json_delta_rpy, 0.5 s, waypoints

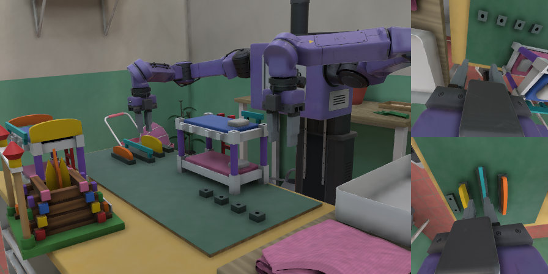R 492 -344 122, -1 1 -100, 100 2 -1, 23. L 439 280 191, 0 0 -100, 2 -100 0, 50. Base. Camera 1152 918 440, -58 -78 -25, -80 60 -3

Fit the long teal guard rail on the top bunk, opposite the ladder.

{"right": {"position": {"x": 14.1, "y": -41.2, "z": -39.3}, "rotation": {"roll": -0.4, "pitch": -0.3, "yaw": -0.5}}, "left": {"position": {"x": 0.2, "y": 0.2, "z": 0.1}, "rotation": {"roll": 0.0, "pitch": 0.1, "yaw": 0.1}}, "base": {"forward": -0.1, "left": 0.0, "turn_left": 0.0}}
